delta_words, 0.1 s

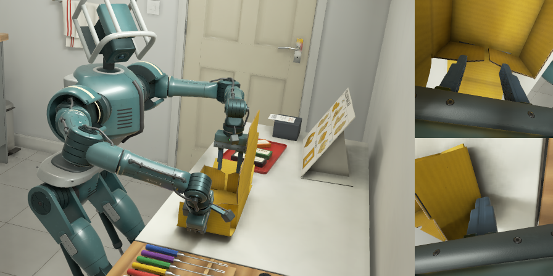R 55 763 1320, 12 84 52, -20 54 -82, 0. L 138 717 1652, 0 100 0, -97 0 22, 52. Base. Camera 1609, 3 35 94, 100 -9 0

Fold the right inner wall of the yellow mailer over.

R right 5 up 28 away 20 tipaway 1 open 1 L down 7 tipaway 0 open 1 B500500500
